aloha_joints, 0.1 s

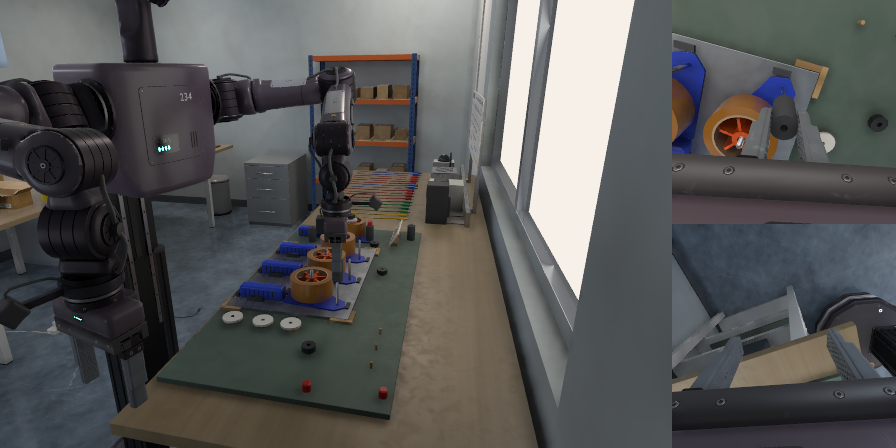R joints 116 73 -126 99 -79 5 24, 441 -424 179, 0 0 -100, -100 0 0, 84. L joints 98 31 -112 101 -71 3 4, 466 123 133, 1 0 -100, 43 -90 0, 24. Torso joints 801. Base. Camera 920 -697 551, -46 83 -32, 88 48 -1
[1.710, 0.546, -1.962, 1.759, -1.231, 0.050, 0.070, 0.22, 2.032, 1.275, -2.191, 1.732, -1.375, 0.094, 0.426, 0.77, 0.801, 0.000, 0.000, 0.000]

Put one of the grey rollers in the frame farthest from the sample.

[1.707, 0.547, -1.964, 1.756, -1.230, 0.052, 0.062, 0.00, 2.033, 1.275, -2.191, 1.732, -1.375, 0.094, 0.426, 0.77, 0.801, 0.000, 0.000, 0.000]
